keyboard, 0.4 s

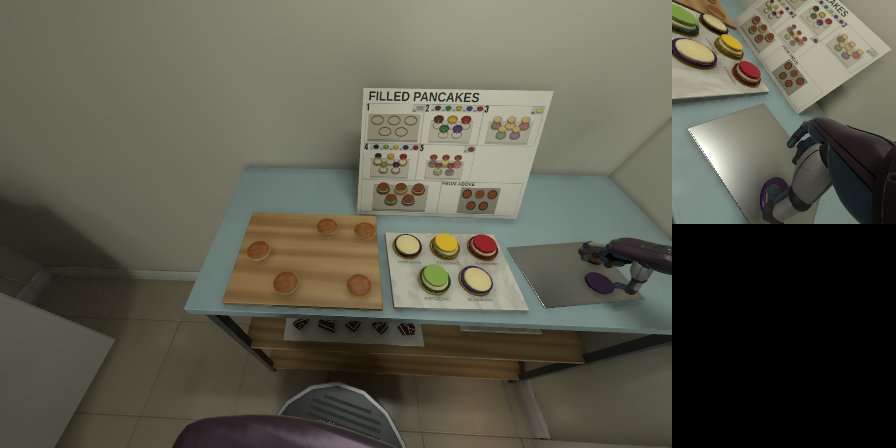R 530 455 243, -1 100 0, -36 -1 93, 35, tips 12 7 93, 13 72 95, 5 37 62, -8 34 55, -18 33 50. Base. Camera 507, 0 77 63, 100 0 0

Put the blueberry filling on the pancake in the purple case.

> d29 f25 e2 x1
